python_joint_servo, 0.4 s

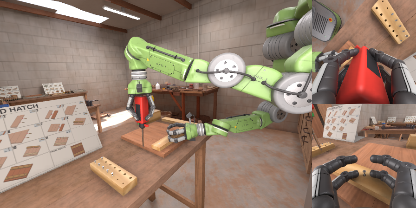R joints -42 -20 34 75 98 32 -22, 563 81 63, 96 25 -14, 26 -97 0, 23, tips 18 -20 131, 18 20 131, -18 20 131, -18 -19 131. L joints 5 22 77 14 119 149 -34, 600 242 196, 0 0 -100, 85 52 0, 18, tips 20 16 144, 18 -18 145, -18 -17 145, -18 18 145. Torso joints 687. Base. Camera 288 699 364, 46 -86 -21, -89 -46 -6
right.servo_j([-0.727, -0.355, 0.599, 1.311, 1.705, 0.558, -0.382])
right.gripper.move(0.023)
right.move_thumb(0.018, -0.020, 0.131)
right.move_index(0.018, 0.020, 0.131)
right.move_middle(-0.018, 0.020, 0.131)
right.move_ring(-0.018, -0.019, 0.131)
left.servo_j([0.084, 0.387, 1.351, 0.242, 2.079, 2.597, -0.595])
left.gripper.move(0.018)
left.move_thumb(0.020, 0.016, 0.144)
left.move_index(0.018, -0.018, 0.145)
left.move_middle(-0.018, -0.017, 0.145)
left.move_ring(-0.018, 0.018, 0.145)
torso.move(0.687)
base.move(0.000, 0.000, 0.000)

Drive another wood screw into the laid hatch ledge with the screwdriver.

right.servo_j([-0.746, -0.412, 0.637, 1.352, 1.727, 0.587, -0.423])
right.gripper.move(0.024)
right.move_ring(-0.018, -0.020, 0.131)
left.servo_j([0.084, 0.386, 1.356, 0.240, 2.077, 2.600, -0.597])
left.gripper.move(0.004)
left.move_thumb(0.018, -0.014, 0.127)
left.move_index(0.022, 0.027, 0.115)
left.move_middle(-0.018, 0.026, 0.116)
left.move_ring(-0.018, -0.025, 0.117)
